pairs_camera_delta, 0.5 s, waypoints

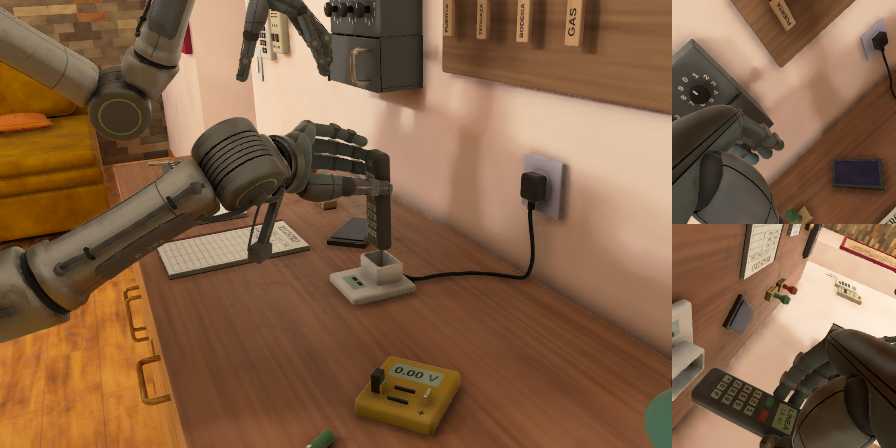R 46 -56 835, 90 8 43, -40 -26 88, 36, tips 19 29 148, 25 83 149, 5 83 149, -15 82 145, -33 80 130. L -86 -255 1024, 5 94 35, -98 11 -17, 114, tips 18 13 147, 25 -124 148, 5 -124 149, -15 -125 145, -33 -123 122. Camera 397, -5 -94 -35

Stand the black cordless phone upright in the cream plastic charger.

R: position x=+2 y=+9 z=+2 rotation rx=+0.0 ry=+0.5 rz=+0.2 grip=-15 thumb thumb_x=+0 thumb_y=+38 thumb_z=-13 index index_x=-1 index_y=-22 index_z=-6 middle middle_x=+0 middle_y=-10 middle_z=-3 ring ring_x=+1 ring_y=-6 ring_z=-2 little little_x=+0 little_y=+1 little_z=+0 | L: position x=+0 y=+0 z=+0 rotation rx=+0.1 ry=+0.0 rz=+0.0
